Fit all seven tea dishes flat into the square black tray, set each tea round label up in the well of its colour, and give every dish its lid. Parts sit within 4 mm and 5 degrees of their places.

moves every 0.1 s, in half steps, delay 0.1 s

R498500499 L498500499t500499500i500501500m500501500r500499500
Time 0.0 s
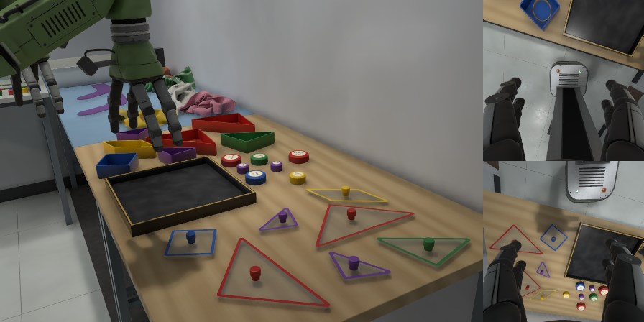C521 R454554426500600500434500575126t518426647i518574647m482574647r482426647e390517391 L386551477500600500566500425126t518574647i518426647m482426647r482574647e314510461

R509502496t500506500i500494500m500494500r500506500 L504502512500496500500t500494500i500506500m500506500r500494500
R528504491t500512500i500489500m500489500r500511500e518498509 L515506530500488500500t500488500i500512500m500512500r500488500
R555510486t500511500i500489500m500489500r500511500e532490512 L529512557500468500500t500489500i500512500m500512500r500488500
R578516479t500509499i500490499m500490499r500510499e546486516 L541516580500444500500t500491500i500511500m500511500r500489500
R596524469t500506500i500489500m500489500r500511500 L548520599500422500500t500494500i500511500m500511500r500489500
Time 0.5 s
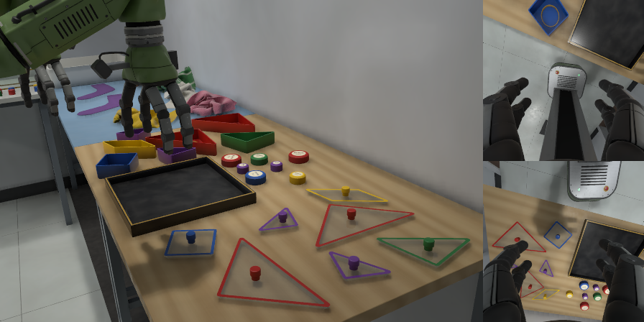C521 R461556424500600500433500575108t518438647i518562647m482562647r482438647e394516392 L390553485500600500577500437107t518562647i518439647m482439647r482561647e319511462

R606528459t500505500i500489500m500489500r500511500 L549522609501406498500t500495500i500511500m500511500r500489500
R606528444t500505500i500488500m500488500r500512500 L545522611503396499500t500495500i500511500m500511500r500489500
R596530429t500507500i500489500m500489500r500511500 L539522607503394499500t500493500i500511500m500511500r500489500
R574528416t500508500i500490500m500490500r500510500 L531520605503394499500t500492500i500511500m500511500r500489500
R548524412t500508500i500495500m500495500r500505500 L526518604503394499500t500491500i500512500m500512500r500488500
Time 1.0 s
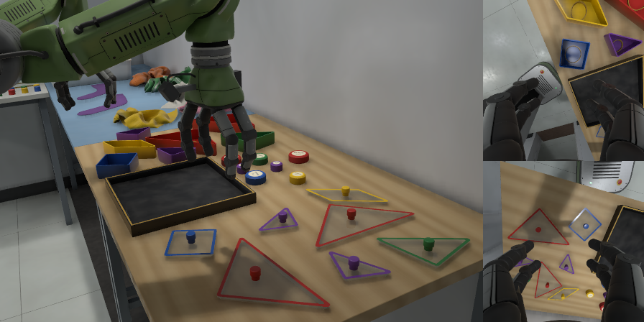C521 R487563411499600500434499575082t518448647i518545647m482545647r482455647e412516395 L402559513500600499598501517081t518552647i518455647m482455647r482545647e338517472

R523518423t500508500i500496500m500496500r500503500 L521518608503394499500t500491500i500512500m500512500r500488500
R504512442t500498500r500502500 L517520615503394499500t500491500i500512500m500512500r500488500
R496508465t500505499i500486498m500486498r500514498 L510522616503400499500t500492500i500512500m500512500r500488500
R497502486t500501500i500499500m500499500r500501500 L502522613503412499500t500489500i500513500m500513500r500487500
Rt500505500 L496518596501434498500t500488500i500512500m500512500r500488500
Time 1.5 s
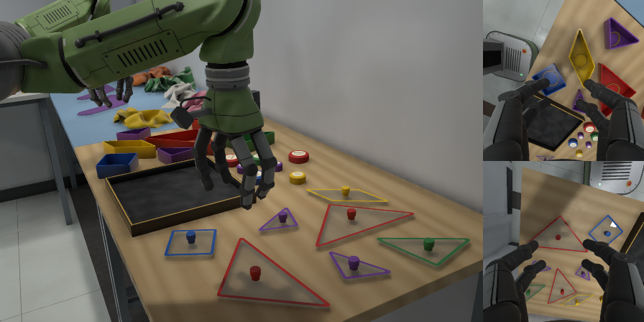C521 R492567396500600500434500575064t518455646i518535646m482535646r482465646e416517391 L407565542499600499547501588050t518538647i518473647m482473647r482528647e351519489

Rt500503501i500506501m500506501 L493512570501456498500t500488500i500506500m500506500r500494500
Rt500503500 L492506540503476499500t500487500i500505500m500505500r500495500
L495500513503490499500t500498499i500504499m500504499r500496499
Lt500492497i500514495m500514495r500486495
L499498497t500496500i500501500m500501500r500499500
